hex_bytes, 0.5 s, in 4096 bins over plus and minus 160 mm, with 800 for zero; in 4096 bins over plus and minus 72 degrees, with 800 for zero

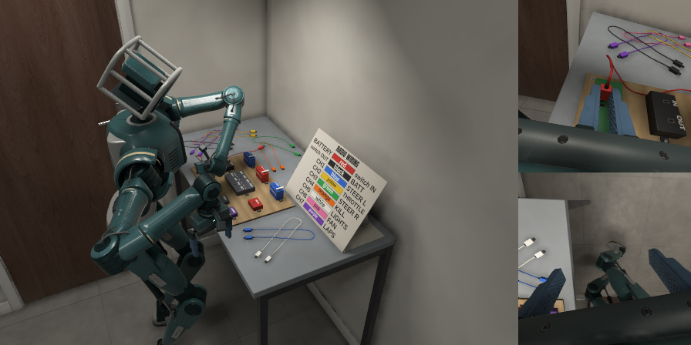R -145 904 935, -1 100 1, -76 0 -65, 110. L -249 1033 1556, -39 45 81, 90 0 43, 13. Base. Camera 1109, 0 57 82, 100 1 0

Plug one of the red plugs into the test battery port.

80080080080080080000076B81B840800800800FFF800800800
